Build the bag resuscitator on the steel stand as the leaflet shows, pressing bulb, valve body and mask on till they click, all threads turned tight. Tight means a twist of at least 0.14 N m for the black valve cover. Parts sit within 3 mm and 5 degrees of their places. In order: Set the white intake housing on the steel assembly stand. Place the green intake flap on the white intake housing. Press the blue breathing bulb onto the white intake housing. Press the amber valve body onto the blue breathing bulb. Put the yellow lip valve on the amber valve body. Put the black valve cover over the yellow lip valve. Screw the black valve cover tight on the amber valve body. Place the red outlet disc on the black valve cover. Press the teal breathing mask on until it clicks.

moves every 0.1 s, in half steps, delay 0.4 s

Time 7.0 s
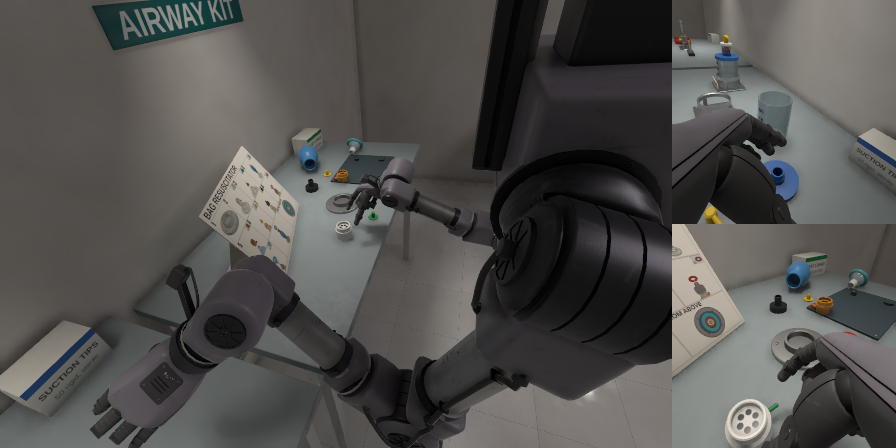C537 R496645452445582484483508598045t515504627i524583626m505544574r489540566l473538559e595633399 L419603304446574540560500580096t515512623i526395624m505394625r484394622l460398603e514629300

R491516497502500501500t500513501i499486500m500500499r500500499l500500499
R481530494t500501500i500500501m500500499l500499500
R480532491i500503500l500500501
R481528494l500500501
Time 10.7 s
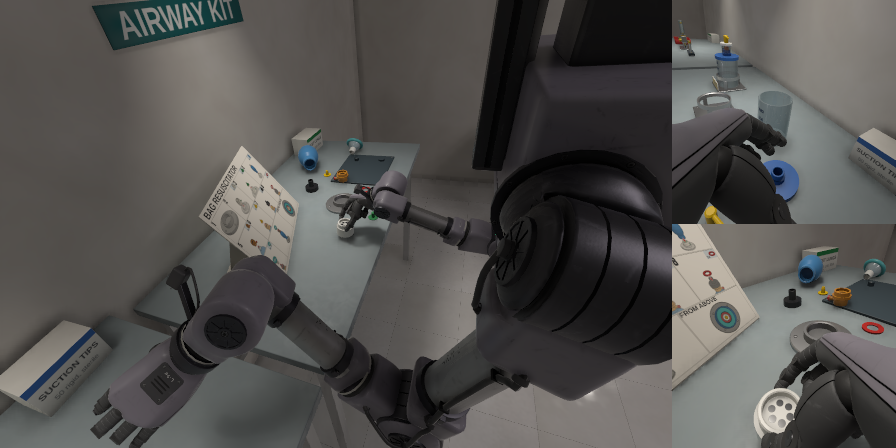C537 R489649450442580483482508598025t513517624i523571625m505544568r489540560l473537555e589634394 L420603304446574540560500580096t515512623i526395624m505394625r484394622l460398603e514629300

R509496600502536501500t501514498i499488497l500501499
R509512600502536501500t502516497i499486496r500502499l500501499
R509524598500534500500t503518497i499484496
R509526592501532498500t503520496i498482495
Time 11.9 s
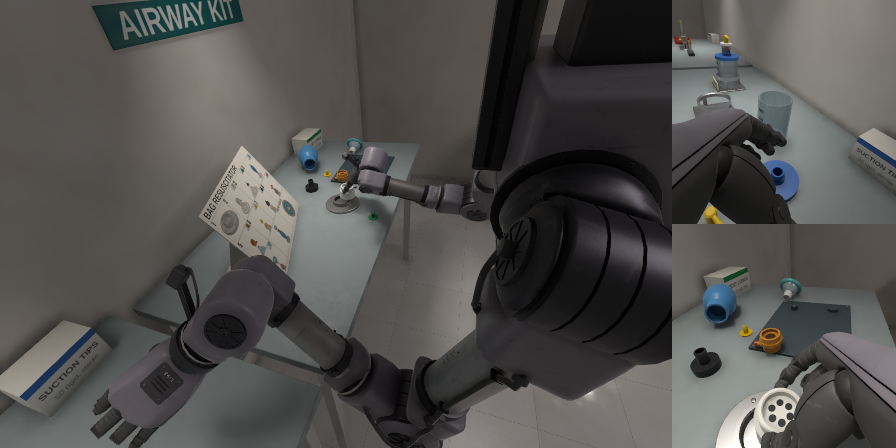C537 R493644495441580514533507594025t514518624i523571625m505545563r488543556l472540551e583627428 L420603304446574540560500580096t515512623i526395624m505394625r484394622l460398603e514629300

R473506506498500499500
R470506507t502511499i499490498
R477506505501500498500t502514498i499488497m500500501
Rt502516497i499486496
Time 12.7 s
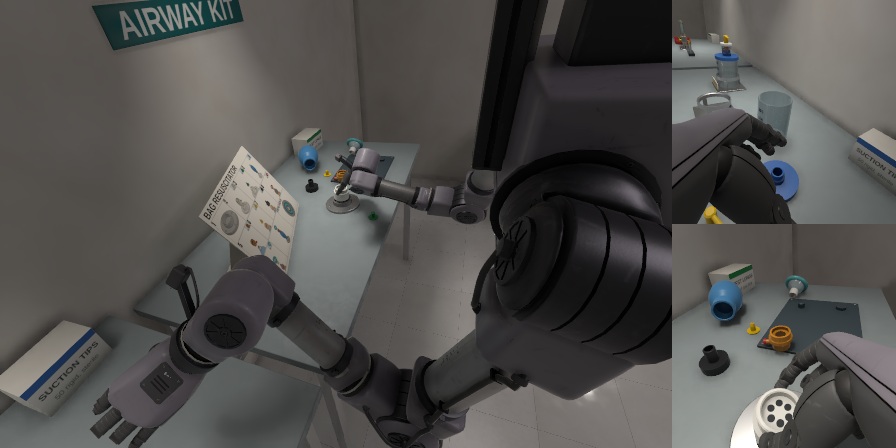C537 R487646497442580514533507594027t515517624i523571625m505545562r488543556l472540551e576628427 L419603304446574540560500580096t515512623i526395624m505394625r484394622l460398603e514629300

R500508500497500501500t502517497i499485496
R502514501t502519496i498483495
R502516501499500502500t503521496i499480495
R500518500t503521495i498479494
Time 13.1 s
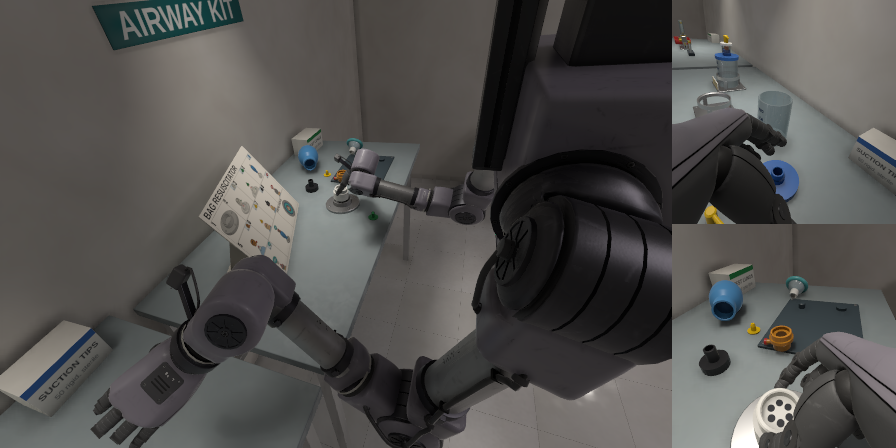C537 R487646497443581514533507594027t515517624i523571625m505545563r488543556l472540551e575628427 L420603304446574540560500580096t515512623i526395624m505394625r484394622l460398603e514629300

R500522500i498480494
R500524500
Rt502522496
hold
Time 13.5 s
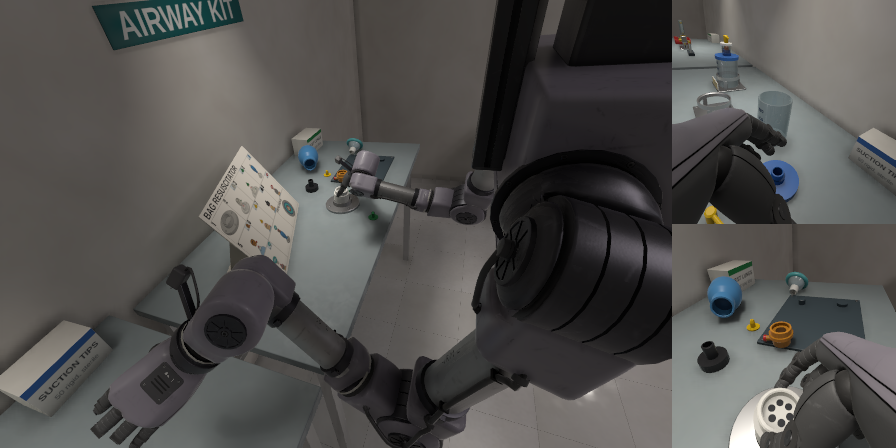C537 R487648497442580513533508594026t515517624i523571625m505545563r488543556l472540551e576628426 L420603304446574540560500580096t515512623i526395624m505394625r484394622l460398603e514629300

hold
R495506496
R495494496
R497482497
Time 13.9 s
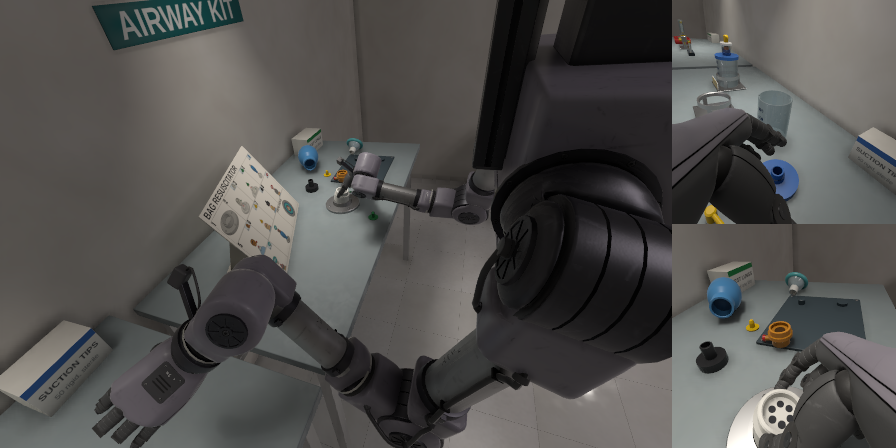C537 R488649497441579514532508594026t515516624i522569624m505545563r488543556l472540551e577628426 L420603304446574540560500580096t515512623i526395624m505394625r484394622l460398603e514629300

R505474497
R525478496t503515498i499487497m500500499
R539488492503500499500t503509499i499492498
R530498493
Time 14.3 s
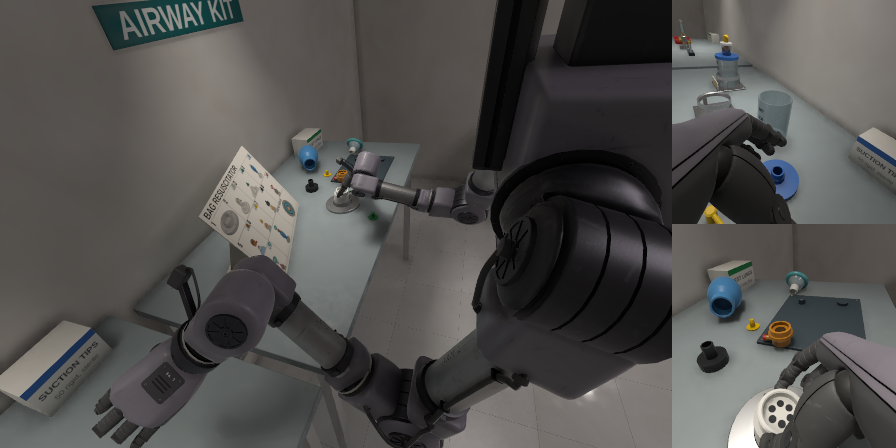C537 R487648497441580513533508594026t514517624i523570625m505545563r488543556l472540551e577628427 L420603304446574540560500580096t515512623i526395624m505394625r484394622l460398603e514629300

Rt503509499
Rt503511499i499490498
R497498501t502513498i499488497
Rt502515498i499486497m500500501
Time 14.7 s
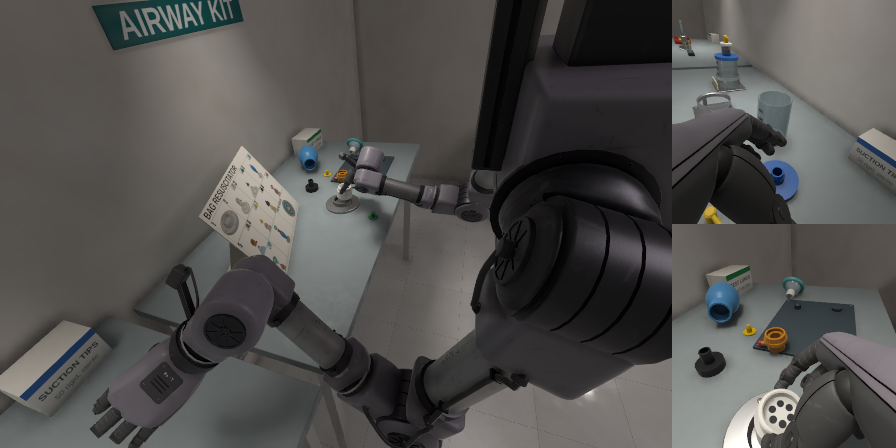C537 R492644496442580514533508594026t514517624i523570625m505545562r488543556l472540551e581627428 L419603304446574540560500580096t515512623i526395624m505394625r484394622l460398603e514629300

Rt502517497i499483496
R495502503499500497500t503521496i499480494
R484504505496500492500t503518497i499483495
R477504507494500487500t503512499i499489498m500500499
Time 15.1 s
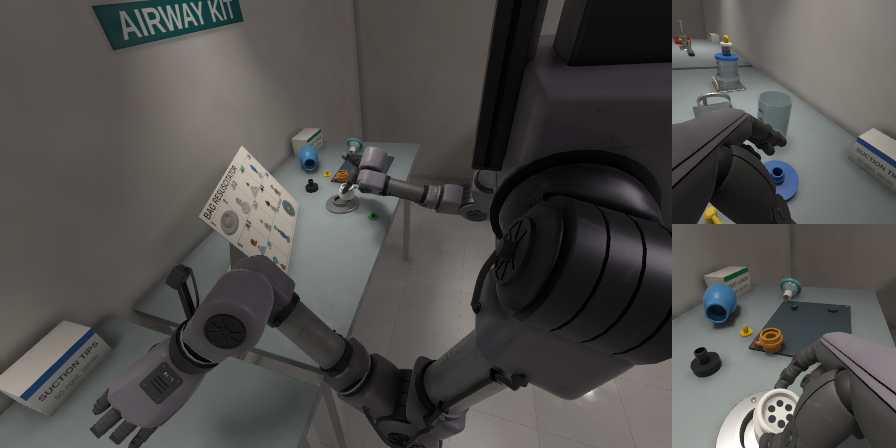C537 R493644495442580514533507594027t515516624i523571625m505545562r488543556l472540551e583627428 L419602304446574540560500580096t515512623i526395624m505394625r484394622l460398603e514629300

R472504508492500487500t502509499i499492498
R477506507493500489500
R486508504497500491500i499491498
R493512502
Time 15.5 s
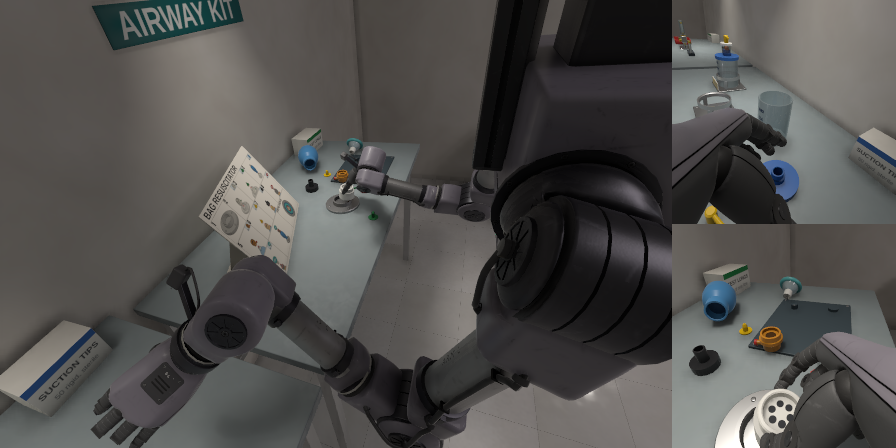C537 R492645496444582513533508594026t514517624i523570625m505545563r488543556l472540551e580627428 L420603304446574540560500580096t515512623i526395624m505394625r484394622l460398603e514629300

R497518501
R500520500
R500520500
R500516500
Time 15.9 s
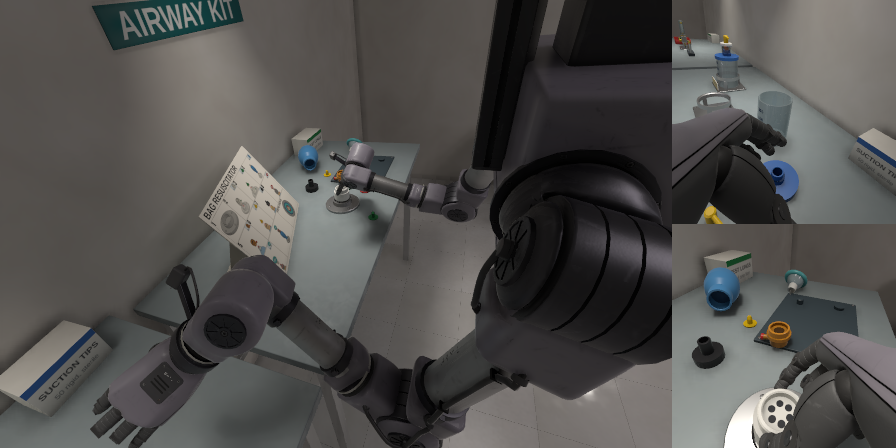C537 R487646497451587509534509594027t515516624i523571625m505545562r488543556l472540551e571626428 L419603304446574540560500580096t515512623i526395624m505394625r484394622l460398603e514629300

hold
Rt502511499i499490498m500500501
Rt502513498i499488497
R501504498498500499500t503516497i499486496
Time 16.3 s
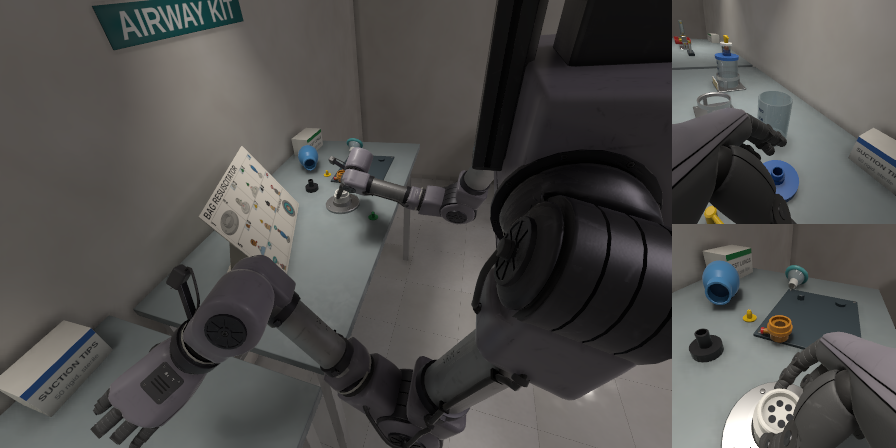C537 R487650497452587509534509594027t515516624i523571625m505545562r488543556l472540551e570627427 L420603304446574540560500580096t515512623i526395624m505394625r484394622l460398603e514629300

Rt503518497i499484496
Rt503520497i499482495
Rt501510499i499491498
Rt500499500i500500501
Ri500501500
Rt500499500i500501500
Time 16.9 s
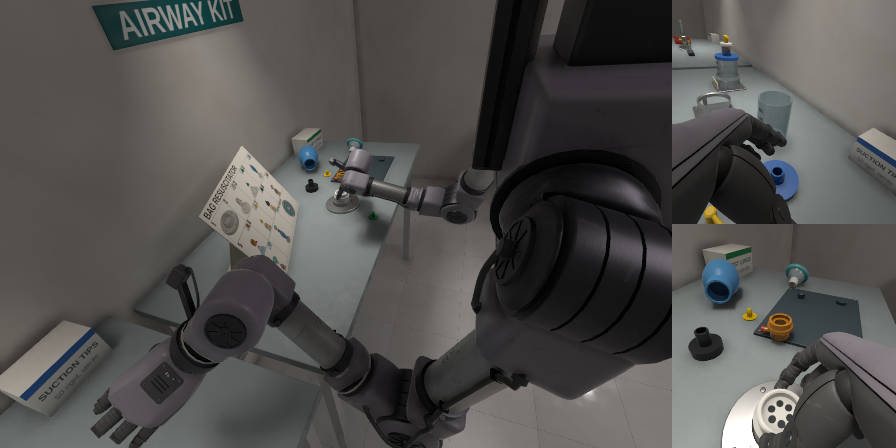C537 R487651497451587509534509594026t515516624i523570625m505545563r488543556l472540551e570627427 L419603304446574540560500580096t515512623i526395624m505394625r484394622l460398603e514629300

Ri500501500
Rt500499500i500502500
Rt501496500i501506500
Rt500492500i501513500m500499505r500498504l500499504
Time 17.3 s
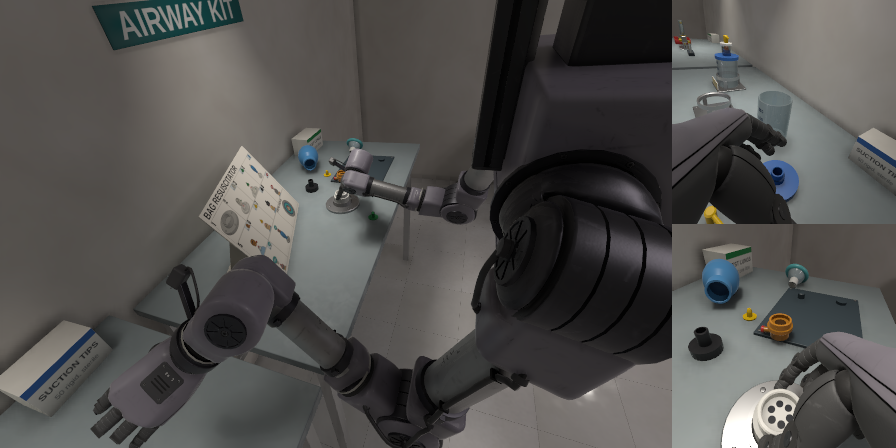C537 R487651497451587509534509594029t515514624i523571625m505545563r488543556l472540551e570627427 L419603304446574540560500580096t515512623i526395624m505394625r484394622l460398603e514629300

Rt500492500i501517500m500500506r500499505
Rt500496500i501510500m500500506r500499505l500499505
Ri500503500m500500506r500499506l500499505
Rt500501500i500498500m500499505
R502490501m500499504r500499504l500499503
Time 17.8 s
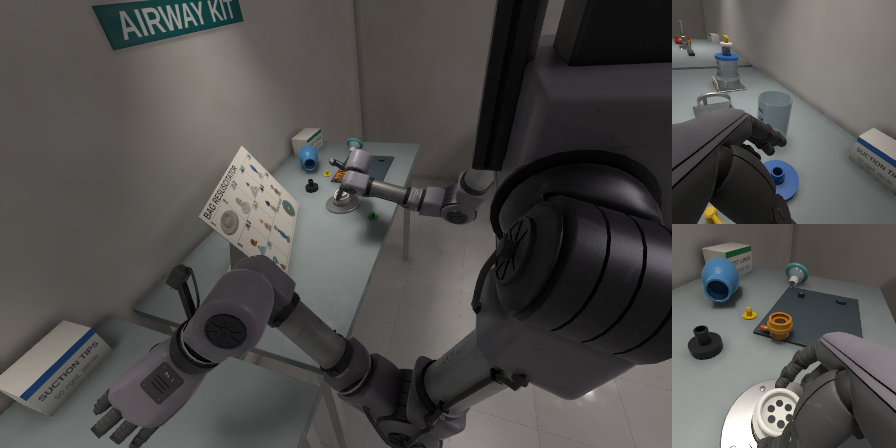C537 R487651497452587509534509594036t515510624i523577625m505544564r488543556l472540551e570627427 L419603304446574540560500580096t515512623i526395624m505394625r484394622l460398603e514629300

R504474499
R511456497m500500501
R523444493
R542454480499504502500
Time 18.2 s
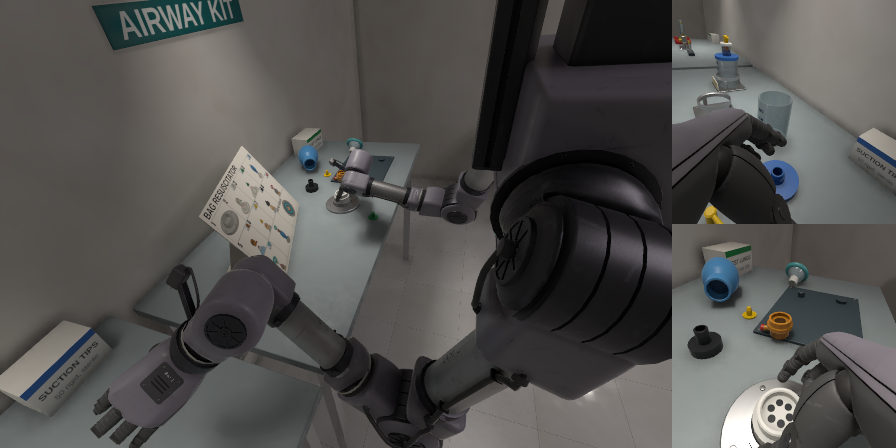C537 R487651497452587509534509594044t515506624i524587625m505544572r489541564l473538558e570627427 L419603304446574540560500580096t515512623i526395624m505394625r484394622l460398603e514629300

R558480458498512506500
R569506439497516508500
R572520431497518508500
R570524431496518507500
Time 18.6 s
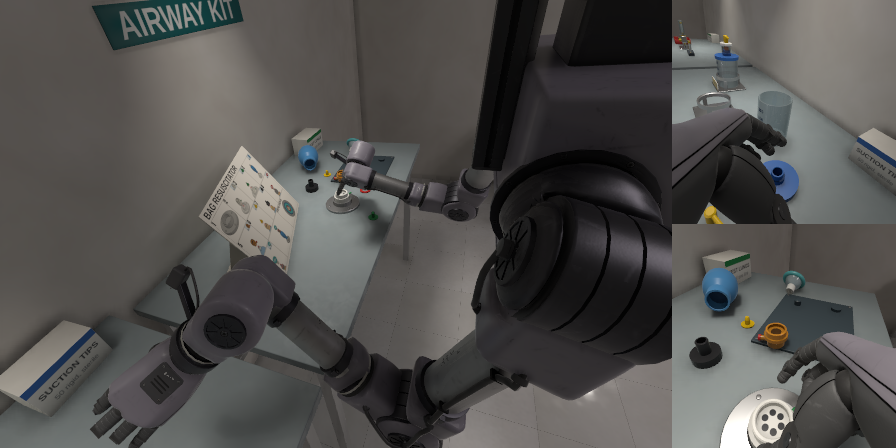C537 R490643496451587509534509594043t515507624i524586625m505543574r489540566l473538559e572626430 L419603304446574540560500580096t515512623i526395624m505394625r484394622l460398603e514629300

R569526432497518509500
R572526431497520509500
R572526429497520509500
R554520446497514508500
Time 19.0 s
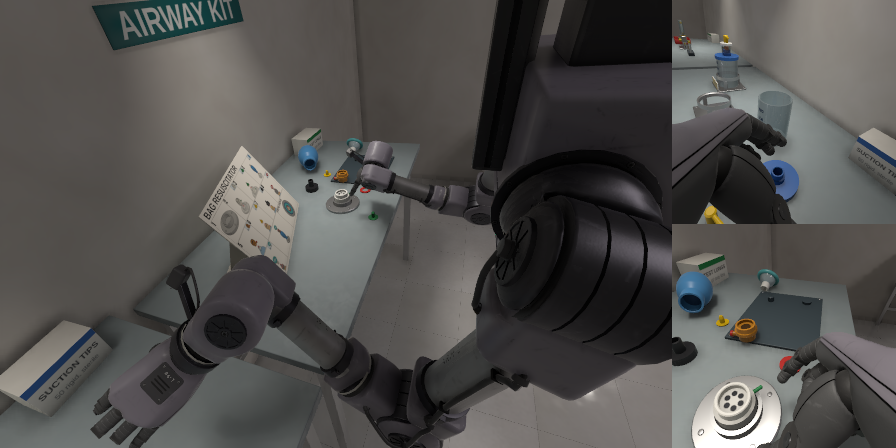C537 R504642485448585513543512589043t515507624i524586625m505543574r489540566l473538559e587629424 L420603304446574540560500580096t515512623i526395624m505394625r484394622l460398603e514629300

R525510475
R503502497500502500500
hold
hold
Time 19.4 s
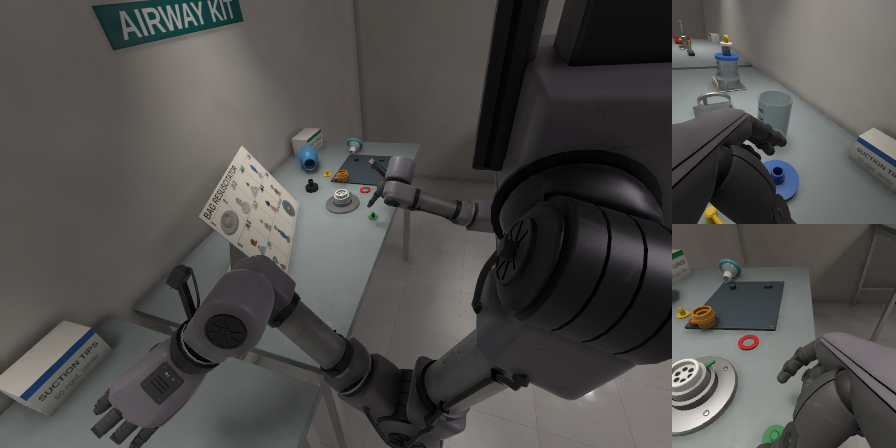C537 R519647471445581519554517582043t515507624i524586625m505543574r489540566l473538559e601631408 L420603304446574540560500580096t515512623i526395624m505394625r484394622l460398603e514629300

R489518503t500502500i500496500
R475534506t500505500i499492500
R470536509t500508500i499490500
R476530509t500510500i500495500
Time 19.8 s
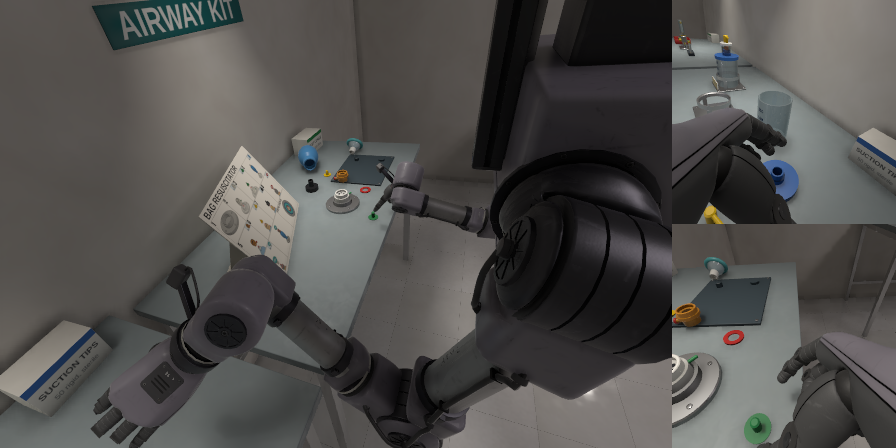C537 R522648468444580521557518580043t515507624i524586625m505543574r489540566l473538559e604631403 L419603304446574540560500580096t515512623i526395624m505394625r484394622l460398603e514629300

R483526507t500509500i500495500
R485524506t500498500i500498500
R491514503t500503499i499490499m500500499r500500499l500500499
Rt500499500i500499500m500500501r500500501l500500501
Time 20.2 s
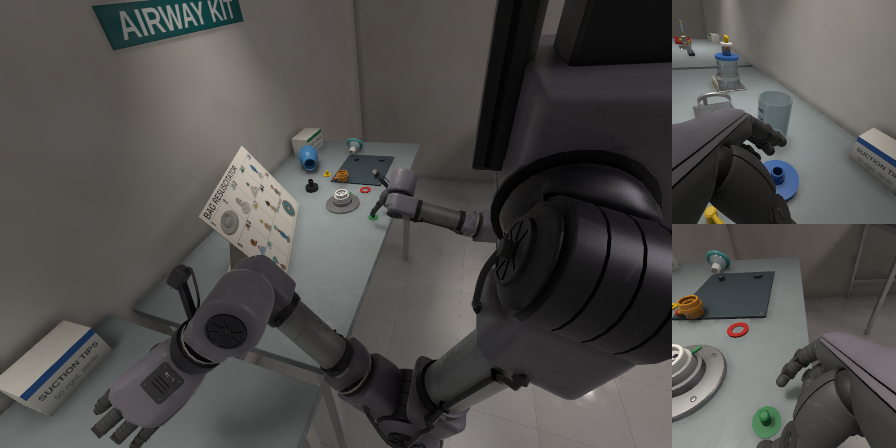C537 R518654469445581521557518580035t515511624i523579625m505543574r489540566l473538559e600632402 L419603304446574540560500580096t515512623i526395624m505394625r484394622l460398603e514629300

R500500500t500504500i500499500m500500501
Rt500507499i499495499m500500499r500499500l500501500
Rt500501500i500499500m500500499r500499500l500500499
Rt500503500i500497500l500500499
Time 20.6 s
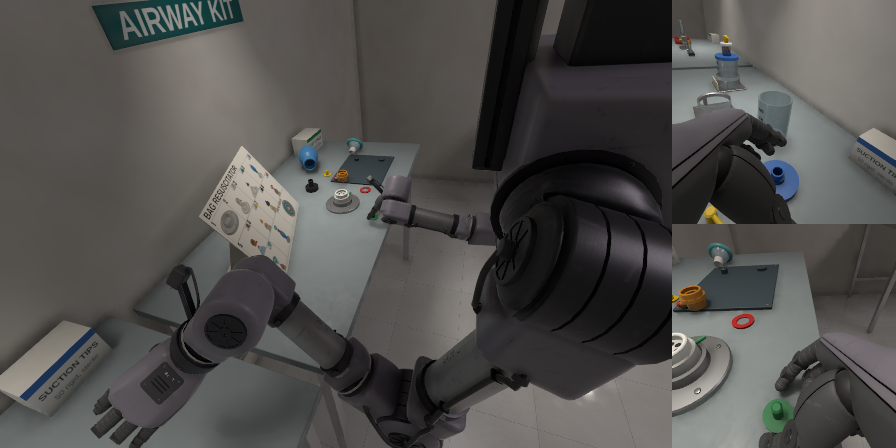C537 R514658470445581521557518580025t515517624i523571625m505543574r489540565l473538559e597633401 L419603304446574540560500580096t515512623i526395624m505394625r484394622l460398603e514629300

Rt500503501i500498501m500500501l500499500
Rr500501500
Rt500504500i500496500
Rt500505500i500495500
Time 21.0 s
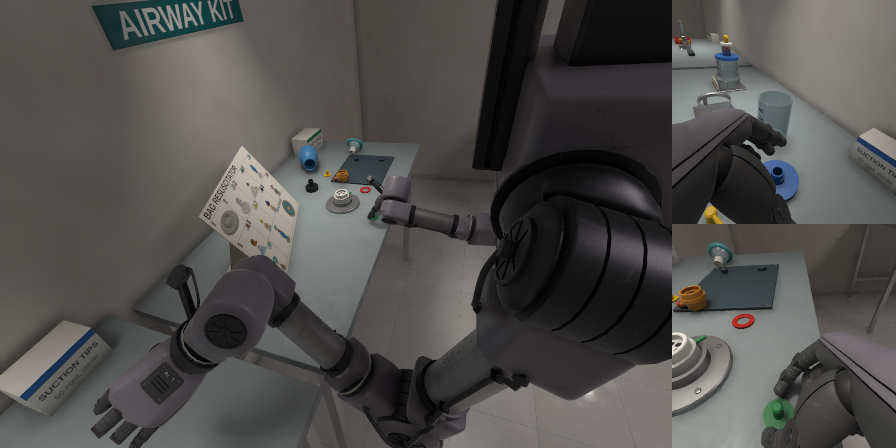C537 R514658470445581521557518580019t515522624i522568625m505543574r489540566l473538559e597633401 L419603304446574540560500580096t515512623i526395624m505394625r484394622l460398603e514629300

Rt500505500i500495500
Rt500505500i500496500
Rt500505500i500495500
Rt500505500i500495500
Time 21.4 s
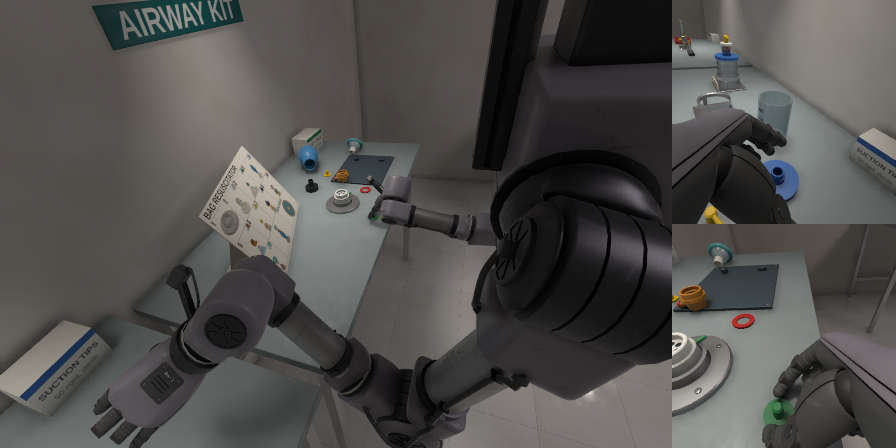C537 R514658470445581521557518580015t515525625i522566626m505543574r489540566l473537559e597633401 L419603304446574540560500580096t515512623i526395624m505394625r484394622l460398603e514629300

Rt500505500i500495500
Rt500505500
Rt500503499i500497499
Rt500506497i499493497m500500498r500500498l500500499
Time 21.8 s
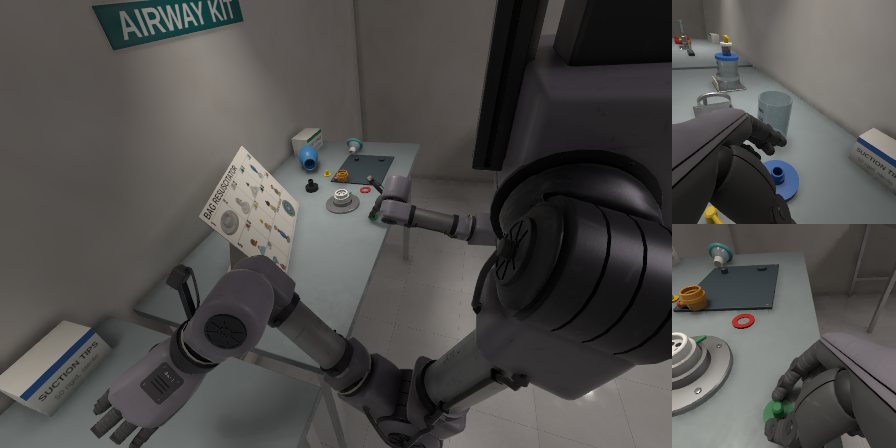C537 R514658470445581521557518580007t515530625i522561626m505543574r489540566l473537559e597633401 L419603304446574540560500580096t515512623i526395624m505394625r484394622l460398603e514629300

R500498500t501509497i499490496m500500497r500500497l500500497
R500490500m500500497
R499476502t502509498m500500497r500500497
R496458507501498498500t502510497i499490496m500500497r500500497l500500498
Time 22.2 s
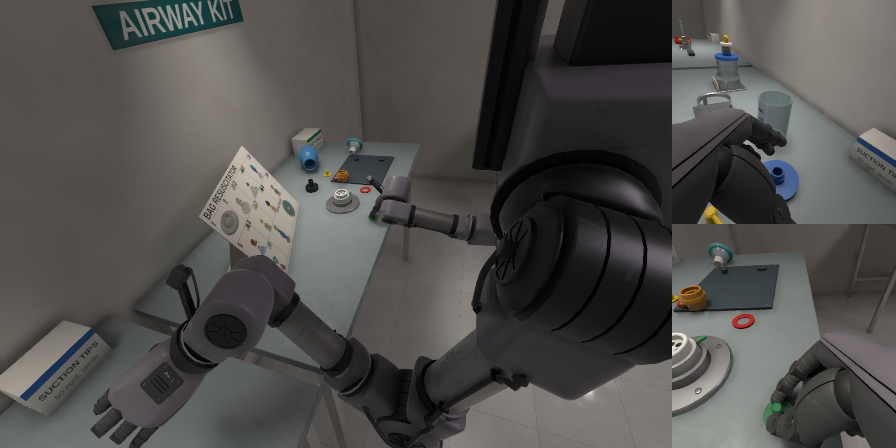C537 R514658470445581521557518580001t515534625i521557626m505543574r489540566l473537559e597633401 L419603304446574540560500580096t515512623i526395624m505394625r484394622l460398603e514629300

R487442515501494498500m500500497l500500498
R469436536500488500500m500500497r500500497l500500498
R452438560500482500500t503510497m500500497l500501498
R439450574500478500500i499489496m500500497r500501497l500501498
